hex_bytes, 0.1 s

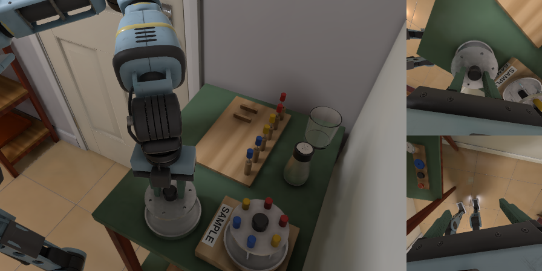R -198 708 75, 0 100 0, -10 0 -99, 110. L -76 531 347, 0 100 0, 99 0 -10, 39. Base. Camera 1474, -1 73 69, 100 1 0

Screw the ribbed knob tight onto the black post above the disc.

8008008008008008000008038088048097F9568A5C800800800
